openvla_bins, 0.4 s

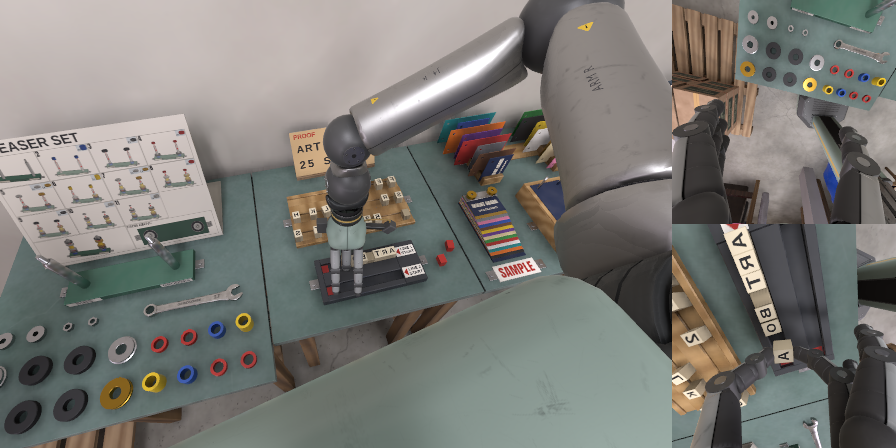R 21 74 694, 1 62 79, 2 79 -62, 17, tips 0 -19 145, 23 83 143, 0 16 146, -23 79 145. L -523 162 287, 0 56 83, 92 -32 22, 126, tips 0 76 145, 23 -74 147, 0 -74 147, -23 -74 147. Base. Head -23 56. Camera 1507, 0 -56 -83

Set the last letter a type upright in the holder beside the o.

131 125 131 127 108 98 4 128 128 128 128 127 128 128 128 128 128 128 128 128 128 128 128 128 128 255 128 128 128 128 128 128 128 128 128 128 128 128 128 128 128 128 128
